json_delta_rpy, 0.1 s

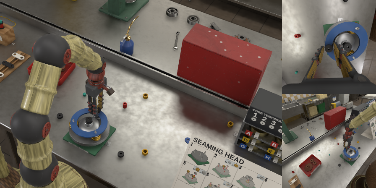R 465 191 120, 0 0 -100, -99 -17 0, 37. Base. Camera -287 -689 1467, 52 44 -73, 68 -73 5

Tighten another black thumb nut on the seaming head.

{"arm": {"position": {"x": -0.9, "y": -0.5, "z": 0.2}, "rotation": {"roll": -0.3, "pitch": 0.2, "yaw": 11.7}}}
